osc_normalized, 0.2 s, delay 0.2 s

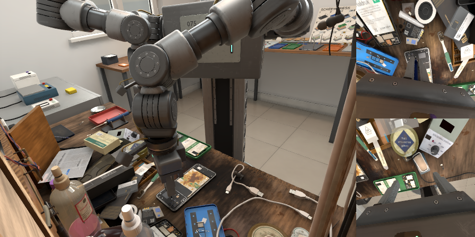R 371 -140 92, 0 0 -100, -41 -91 0, 88. L 594 15 45, 1 0 -100, -75 -66 -1, 8. Base. Camera 912 215 425, -80 -39 -47, -38 92 -11

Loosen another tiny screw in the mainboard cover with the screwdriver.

[0.000, 0.000, 0.000, 0.000, 0.000, 0.000, -0.60, 0.004, 0.001, 0.003, 0.000, 0.000, -0.672, 1.00, 0.000, 0.000, 0.000]
